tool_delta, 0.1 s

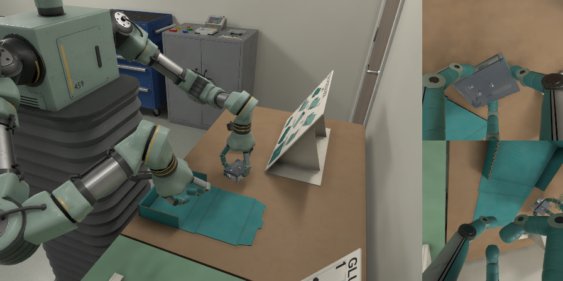R -60 543 598, 24 91 34, 53 -42 74, 10, tips 0 0 146, 17 9 108, -17 10 109. L 102 659 886, 0 100 1, 63 -1 78, 60, tips 0 37 146, 34 -19 146, -33 -18 146. Base. Camera 688, 0 53 85, 100 -1 0

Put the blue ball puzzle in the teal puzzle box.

R475501509499502496501t500500501i500500501m500500500 L500500469500500500486t500473490i464520482m535519482 B500500500
